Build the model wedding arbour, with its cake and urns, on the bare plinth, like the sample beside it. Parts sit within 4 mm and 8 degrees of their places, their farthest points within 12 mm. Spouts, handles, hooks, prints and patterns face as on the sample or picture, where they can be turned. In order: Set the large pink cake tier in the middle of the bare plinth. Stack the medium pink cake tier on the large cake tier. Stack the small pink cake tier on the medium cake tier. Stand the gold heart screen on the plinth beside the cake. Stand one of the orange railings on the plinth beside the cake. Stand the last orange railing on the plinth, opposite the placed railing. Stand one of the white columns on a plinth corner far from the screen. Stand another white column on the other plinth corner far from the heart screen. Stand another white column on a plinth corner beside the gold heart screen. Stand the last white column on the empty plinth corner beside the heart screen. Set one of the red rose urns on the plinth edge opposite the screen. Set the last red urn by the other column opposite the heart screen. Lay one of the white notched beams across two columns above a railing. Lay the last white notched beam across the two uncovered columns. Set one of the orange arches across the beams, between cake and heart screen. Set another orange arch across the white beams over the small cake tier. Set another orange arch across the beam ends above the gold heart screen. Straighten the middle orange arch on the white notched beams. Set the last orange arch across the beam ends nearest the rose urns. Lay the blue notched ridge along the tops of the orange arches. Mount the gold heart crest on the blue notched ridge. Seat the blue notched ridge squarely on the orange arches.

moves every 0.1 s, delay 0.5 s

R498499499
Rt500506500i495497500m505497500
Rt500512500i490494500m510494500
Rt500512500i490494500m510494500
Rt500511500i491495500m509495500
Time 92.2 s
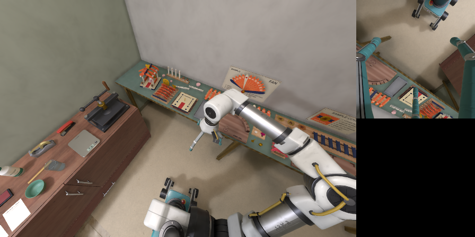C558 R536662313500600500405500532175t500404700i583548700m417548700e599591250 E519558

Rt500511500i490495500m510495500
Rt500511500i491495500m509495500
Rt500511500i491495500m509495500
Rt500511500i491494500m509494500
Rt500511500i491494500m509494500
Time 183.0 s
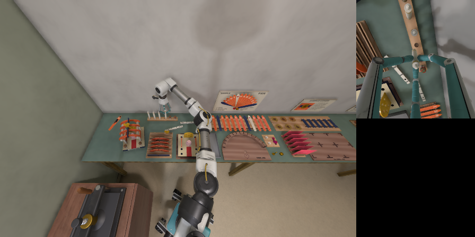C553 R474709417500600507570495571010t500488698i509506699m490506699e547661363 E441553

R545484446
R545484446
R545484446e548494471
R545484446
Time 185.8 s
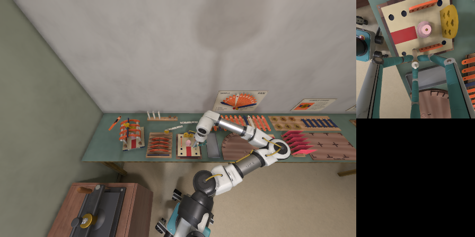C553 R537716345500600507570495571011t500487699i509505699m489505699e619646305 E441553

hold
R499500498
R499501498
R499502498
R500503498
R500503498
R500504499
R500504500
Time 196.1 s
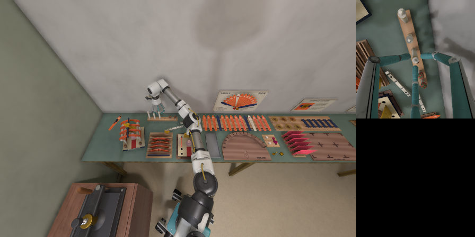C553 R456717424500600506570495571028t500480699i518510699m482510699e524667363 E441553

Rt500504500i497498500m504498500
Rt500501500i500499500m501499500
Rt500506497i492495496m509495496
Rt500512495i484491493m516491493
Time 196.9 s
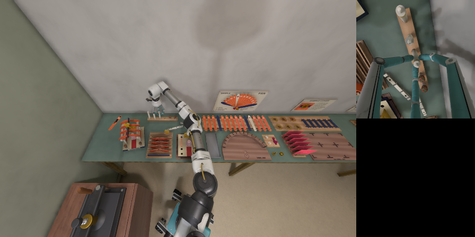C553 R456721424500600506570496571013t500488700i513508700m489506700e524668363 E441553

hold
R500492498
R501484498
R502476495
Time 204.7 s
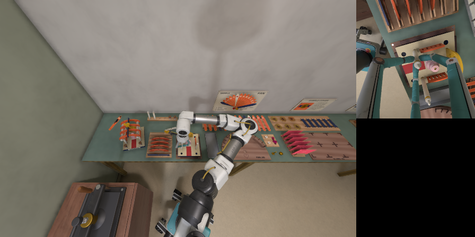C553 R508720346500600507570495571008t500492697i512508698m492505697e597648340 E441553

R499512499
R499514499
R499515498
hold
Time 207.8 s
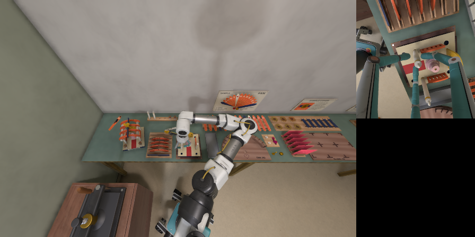C553 R508718344500600507570495571029t500479699i518511700m482511699e596648339 E441553

R465490543i501500500
R460494548
R458496550500500500500
R458498551
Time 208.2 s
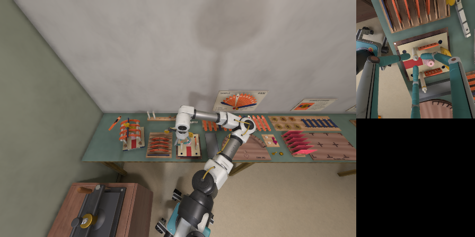C553 R506707346500600507570495571029t500479699i518511700m482511699e594649341 E441553

R458499551e451520522
R458499551e450515519
R458499551
R458498552
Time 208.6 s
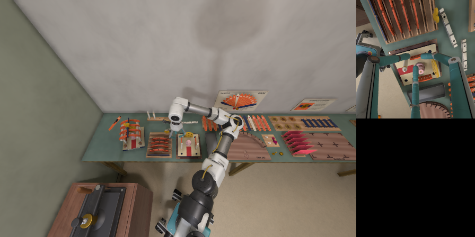C553 R496702359500600506570496571029t500479699i518511700m482511699e581655351 E441553

R458498552501500500500
R458498552e446498509
R458498552e446493506
R458498552
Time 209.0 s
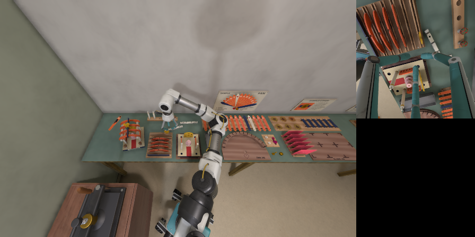C553 R480702378500600505571497571030t500479699i518511700m482511699e558663360 E441553

R458499552
R459501551
R463504546
R470508538
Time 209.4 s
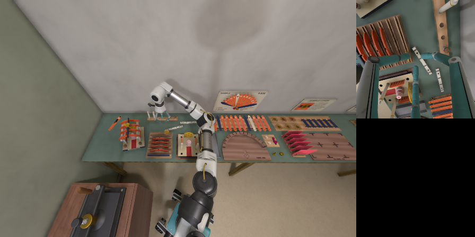C553 R466702396501600504571497571030t500479699i518511700m482511699e540664364 E441553

R479511527502500501500
R488512517
R495508508
hold
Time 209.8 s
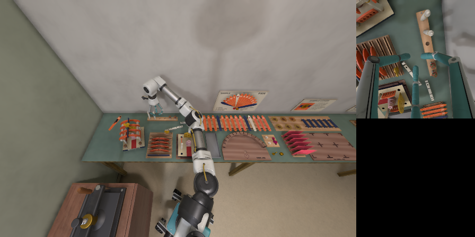C553 R451703413501600504571497571030t500479699i518511700m482511699e519659363 E441553

R500500500
hold
hold
hold
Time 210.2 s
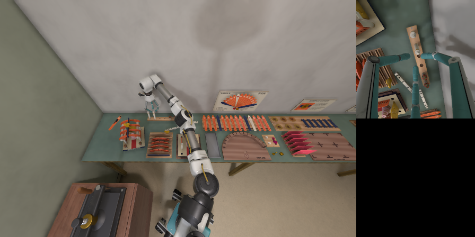C553 R444707423500600504571497571030t500479699i518511700m482511699e509657361 E441553

R500504498
R499510499501500500500
R499518500
R499522499
R500524498
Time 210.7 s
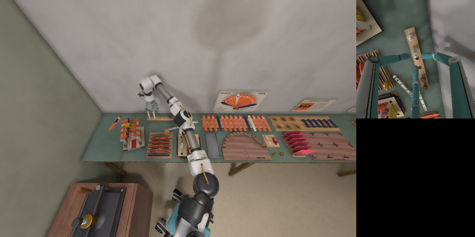C553 R444708424500600505571497571030t500479699i518511700m482511699e509657361 E441553

R501523498t500502500i497498500m502499500
R501518498t500504500i495497500m504498500
R501513498t500504500
R500507498t500504500i495497500m504498500
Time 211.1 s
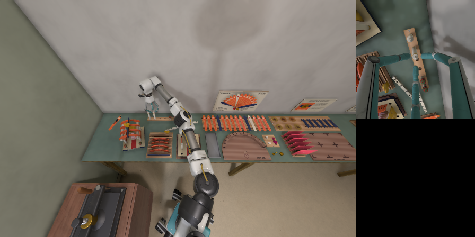C553 R443711424500600506570496571030t500479699i518511700m482511699e509658361 E441553

Rt500504500i495497500m503498500
Rt500504500i495497500m503498500
Rt500504500i495497499m503498500
Rt500499500i499500499m504497500
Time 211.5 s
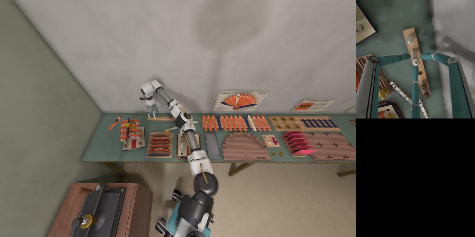C553 R443719424500600506571496571025t500481699i516509700m484510699e510663361 E441553

Rt500505498i492496497m507496497
Rt500511496i485491494m514492494
Rt500512496i485491494
R501498497
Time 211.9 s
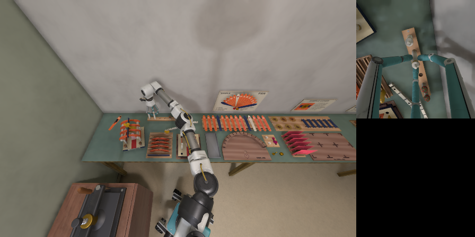C553 R443721424500600506571496571014t500486699i510506700m488507699e510664361 E441553

R502498497
hold
hold
hold
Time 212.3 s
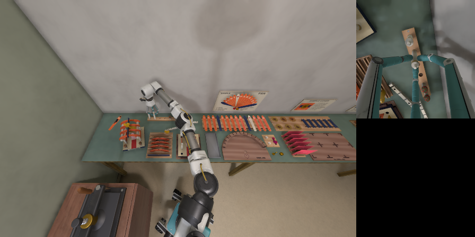C553 R443721424500600506571496571011t500486699i509505699m489506699e510664361 E441553

R500491498
R501483498
R505474495500499500500
R511470492
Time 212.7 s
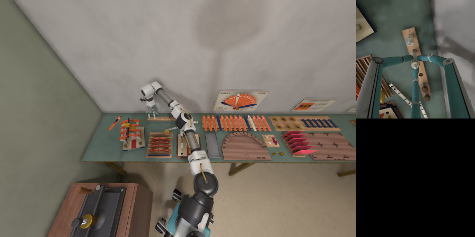C553 R443721424500600506570496571011t500487699i508505699m489506699e511664361 E441553

R522468486500498500500
R534469480500497500500
R546473473500497500500
R554477468500496500500t500511496i486491494m514491494
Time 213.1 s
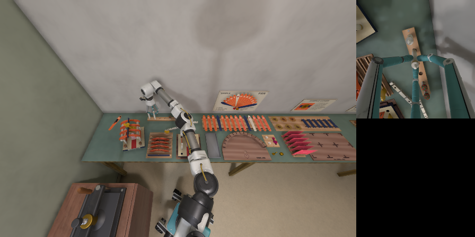C553 R444719424500600506570496571011t500487699i508505699m489506699e511663361 E441553

R558480465499496500500t500513496i483490493m516490493
R560482464499496500500t500515495i481489492m518489492
R561483464499496499500i481488491m519488491
R561484464499496499500i481488491
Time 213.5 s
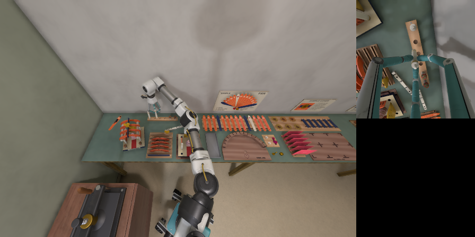C553 R451709420500600506569496573011t500487699i508505699m489506699e519661363 E441553

R560484464499496499500
R560484464499496500500
R560483464499496500500
R560483464499496500500
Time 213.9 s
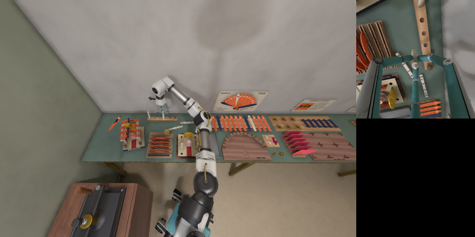C553 R470702409499600507565495576010t500487699i508505699m490506699e541662363 E441553

R560483464499496500500
R560484464498496500500
R560485464498496500500
R560488465499496499500e557475452
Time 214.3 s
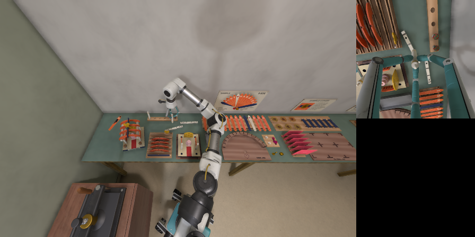C553 R490698398499600507562495579010t500487699i508504699m490506699e563660359 E441553

R557495467499496499500e556466444
R552503469e550458439
R541513474499497500500e539462444
R530521481e528476456
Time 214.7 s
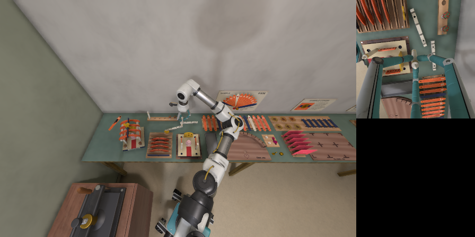C553 R510692386499600506558496582010t500487699i508504699m490506699e584655349 E441553

R520529487500497500500
R514534492
R509539494500498500500
R505540496500498500500
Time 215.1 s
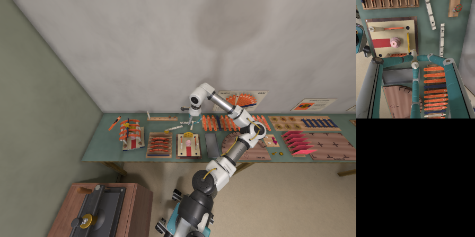C553 R529692376499600506554496584010t500487699i508504699m490506699e602645331 E441553

R502535497500498500500
R501527498
R501516499
R500507499500499501500
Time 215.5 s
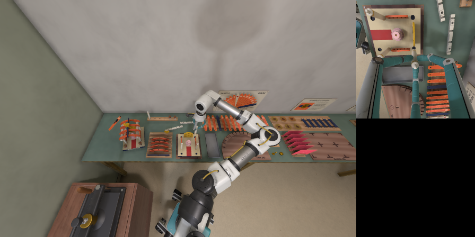C553 R537704372499600506552496586010t500487699i508504699m490506699e611639318 E441553

Rm518487491
hold
hold
R500498498t500510497i487492495m512491495
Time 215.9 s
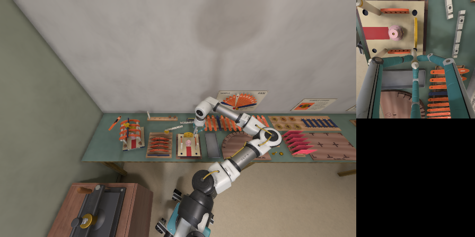C553 R537714372499600506550496586010t500487699i508504699m490506699e612640317 E441553

hold
hold
hold
hold
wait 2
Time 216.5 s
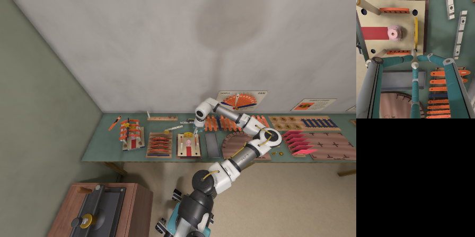C553 R537715372498600505549496587010t500487699i508505699m489506699e612640317 E441553

hold
R500499500
hold
hold
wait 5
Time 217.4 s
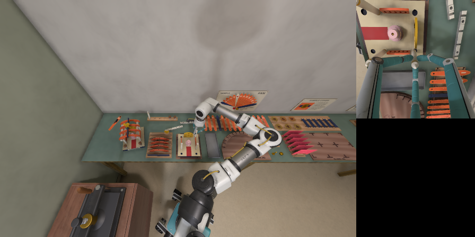C553 R537715372498600505550496587010t500487699i508505699m489506699e612640317 E441553

hold
R500499500i488491494m513491494
R500500501
R500501501
R501502501
R501502500
R500503499
R500504499
R500504498
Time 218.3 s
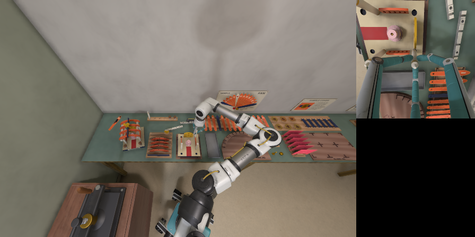C553 R537715373498600505550496587010t500487699i509504699m489506699e612640317 E441553

R500504499
R501505499t500513496i486491494m514490494e500505502
R501507499t500514495i484490493m516489493
R500499499t500516494i482489492m518488492
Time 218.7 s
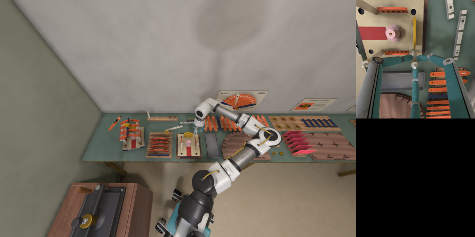C553 R537716373498600505550496587010t500487699i509504699m489506699e612640318 E441553

hold
Ri482488492
R500499499
hold
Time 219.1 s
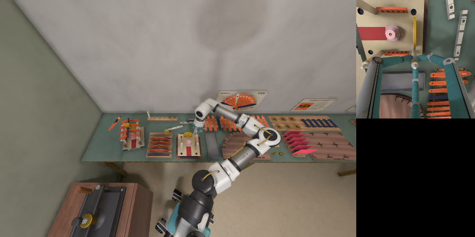C553 R537718374498600506550496587010t500487699i508504699m490506698e612641319 E441553

hold
R501496499
R501494498t500513496i485490494m515489493
Rt500510497i488492495m512491495
R500495498t500512496i486491494m514489494
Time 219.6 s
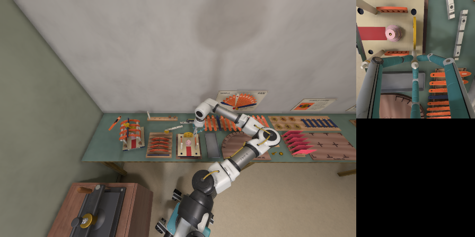C553 R537717373498600505550496587010t500487698i508504699m490506698e612641318 E441553

Rt500511497i488492495m512491495
hold
Rt500511496
hold
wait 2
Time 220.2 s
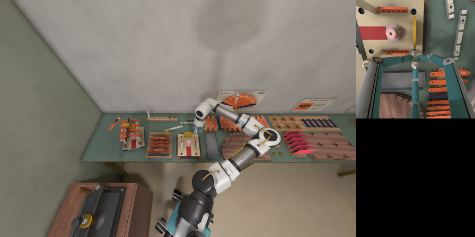C553 R537716373498600505550496587010t500487699i509504699m489506699e612641318 E441553

hold
hold
R500498499
hold
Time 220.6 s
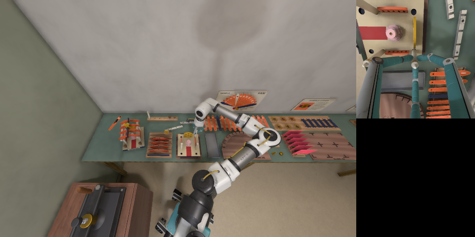C553 R537716373498600505550496587010t500487699i509504699m489506699e612641318 E441553

R500499499
R500501499
R500502499
R500503499
R500504499
R500504499
R500506498t500512496i485491494m514489493
R501507499t500514495i483490493m516488492
R501508499t500516495i481489492m518487492
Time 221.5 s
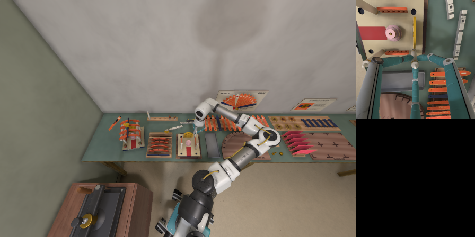C553 R537717373498600505550496587010t500487699i509504699m489506699e612641318 E441553

R500498499
R500498499t500515495
R500498499
hold
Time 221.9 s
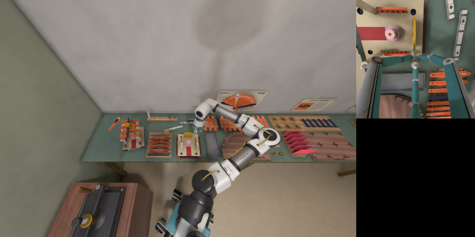C553 R537718374498600506550496587010t500487698i509504699m490506698e612641318 E441553

hold
hold
R501500499i483489492
R501502499t500518493i478486489m522485489
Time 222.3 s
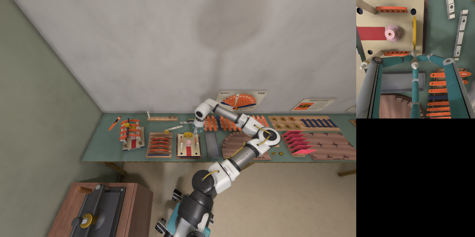C553 R537718374498600505549496587010t500487698i508504699m489506698e612641318 E441553

R501504499t500519493i477486489m523484489
R501506499t500522491i474484486m526482486
R501507499t500525490i470482484m530480484
R501508499t500527489i467480482m533478482
R500510499t500527489
R500511499
Ri466480480m534481482
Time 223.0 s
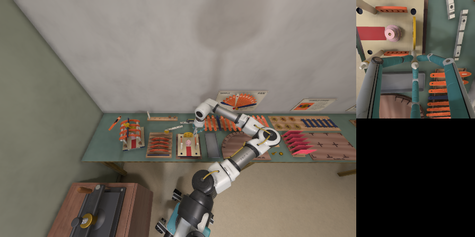C553 R537718374498600506550496587009t500487698i508504699m490506698e612641318 E441553

hold
hold
R501510499t500531486i460477476m538477478
R501511499t500534484i456474472m542474474
